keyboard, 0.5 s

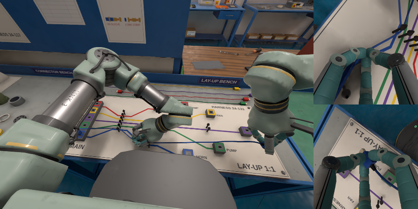R 339 352 148, 41 87 -28, -91 42 -3, 10, tips 0 -8 144, 14 5 145, -15 5 146. L -91 482 227, -70 72 -1, -63 -61 48, 0, tips 0 7 147, 6 -2 147, -5 -2 148. Base. Camera 1339, 0 75 66, 100 0 0

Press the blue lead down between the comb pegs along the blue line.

R> a14 f48 s4 k1 x9 thumb 0 -3 2 index 5 2 3 middle -3 2 2 L> d2 f1 s1 i5 l2 z9
